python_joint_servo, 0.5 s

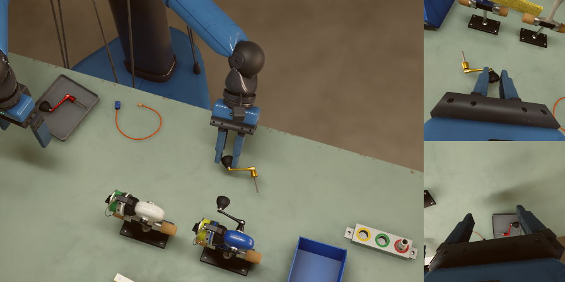R joints -35 23 84 0 -101 -140, 500 77 132, 8 6 -99, -8 -99 -7, 94. L joints 61 -10 99 41 -65 115, 378 487 56, 71 7 -70, 10 -99 0, 26. Torso joints 806. Camera 899 707 1343, -38 -19 -90, -37 93 -4
right.servo_j([-0.605, 0.397, 1.459, 0.009, -1.755, -2.448])
right.gripper.move(0.094)
left.servo_j([1.070, -0.174, 1.723, 0.708, -1.138, 2.007])
left.gripper.move(0.026)
torso.move(0.806)

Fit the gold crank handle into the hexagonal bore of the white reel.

right.servo_j([-0.605, 0.396, 1.462, 0.009, -1.756, -2.448])
left.servo_j([0.923, -0.171, 1.836, 0.832, -1.317, 1.962])
left.gripper.move(0.016)
